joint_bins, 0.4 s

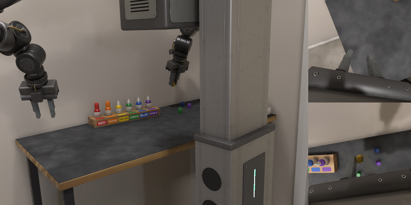R joints 78 57 -114 92 -37 -20 123, 554 -450 138, 38 -2 -93, -6 -100 0, 18. L joints 53 55 -80 116 -55 -32 95, 450 274 148, 29 -24 -93, -63 -78 0, 38. Torso joints 871. Base. Camera -593 719 425, 72 -65 -23, -68 -74 -4

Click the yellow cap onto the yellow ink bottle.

130 105 134 142 109 110 157 0 128 128 128 128 128 128 128 88 127 128 128 128
